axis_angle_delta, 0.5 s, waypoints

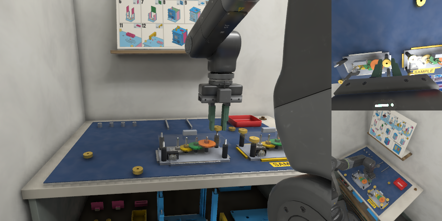R 419 143 882, 0 0 -100, 32 -95 0, 24. Base. Camera -165 143 1074, 94 25 -25, 26 -97 0

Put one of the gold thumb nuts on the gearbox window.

position: 0.0 0.0 -0.7; gripper: 0.0
base: 0.0 0.0 0.0
